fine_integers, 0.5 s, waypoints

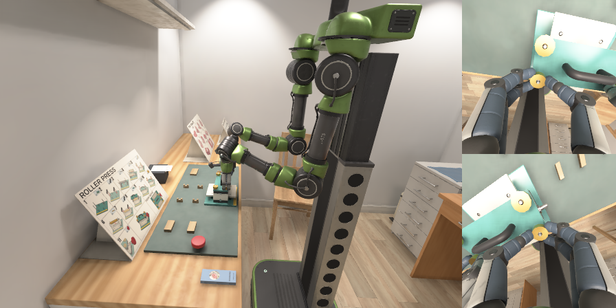R 418 -122 965, 0 0 -100, -38 -92 0, 14, tips 0 -16 144, 12 17 146, -12 13 145. L 421 14 965, 0 0 -100, 7 -100 0, 13, tips 0 16 144, 12 -14 146, -12 -14 146. Base. Camera 377 961 1510, 3 -93 -37, -100 -4 3
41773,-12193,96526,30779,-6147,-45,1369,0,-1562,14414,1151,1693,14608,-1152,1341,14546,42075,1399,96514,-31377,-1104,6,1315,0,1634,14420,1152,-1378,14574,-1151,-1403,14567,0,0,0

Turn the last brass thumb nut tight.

41973,-12168,96644,27143,-15909,-11,0,0,790,13152,1151,-316,13712,-1152,-345,13757,42101,1389,96566,-30435,7703,-19,17,0,-766,13220,1151,422,13774,-1151,497,13767,18,-9,-2
